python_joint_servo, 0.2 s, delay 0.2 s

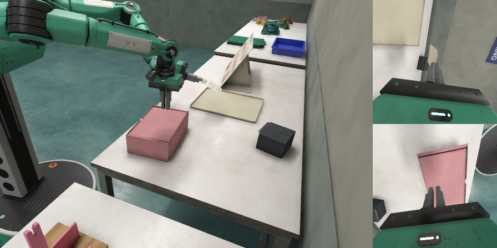R joints 99 12 -117 58 111 -74 -43, 750 -91 984, 1 0 -100, -100 10 -1, 7. L joints 85 35 -117 84 -15 -50 31, 832 223 973, 98 -4 -17, 17 -1 98, 0. Torso joints 678. Base. Camera 961 -903 1422, -13 84 -52, 98 19 5
right.servo_j([1.725, 0.204, -2.037, 1.014, 1.931, -1.283, -0.747])
right.gripper.move(0.007)
left.servo_j([1.484, 0.611, -2.047, 1.472, -0.267, -0.865, 0.548])
left.gripper.move(0.000)
torso.move(0.678)
base.move(0.000, 0.000, 0.000)

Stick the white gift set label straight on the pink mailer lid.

right.servo_j([1.682, 0.107, -2.018, 0.843, 1.944, -1.320, -0.789])
right.gripper.move(0.008)
left.servo_j([1.478, 0.571, -2.043, 1.541, -0.235, -0.959, 0.514])
